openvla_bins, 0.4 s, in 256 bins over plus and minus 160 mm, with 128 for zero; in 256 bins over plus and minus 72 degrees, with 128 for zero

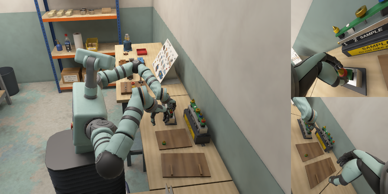R 64 113 1036, 1 83 55, 90 -25 36, 42, tips 13 12 105, 18 66 105, 3 67 105. L 169 92 1495, 1 83 55, -67 42 -62, 28, tips 13 -19 105, 18 -60 105, 3 -59 105. Base. Camera 1002, -1 -83 -55

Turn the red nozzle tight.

128 128 128 128 128 128 134 128 128 128 128 128 128 128 128 128 128 128 128 128 129 129 53 128 123 128 127 132 128 128 131 128 128 128 128
